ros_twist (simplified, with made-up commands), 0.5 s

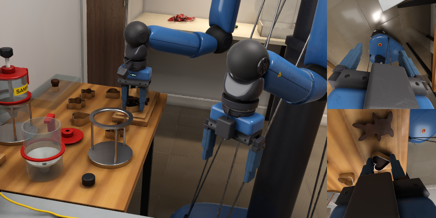R 404 -149 48, 0 0 -100, -86 50 0, 44. L 339 296 110, 0 0 -100, 42 -91 0, 94. Base. Camera 715 796 507, -36 -83 -42, -93 37 8

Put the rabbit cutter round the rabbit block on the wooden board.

right_twist: {linear: {x: 0.005, y: 0.006, z: 0.035}, angular: {x: 0.00, y: 0.00, z: -0.02}}
right_gripper: {position: 0.061}
left_twist: {linear: {x: 0.000, y: 0.000, z: 0.000}, angular: {x: 0.00, y: 0.00, z: 0.00}}
left_gripper: {position: 0.094}
cmd_vel: {linear: {x: 0.000, y: 0.000}, angular: {z: 0.000}}
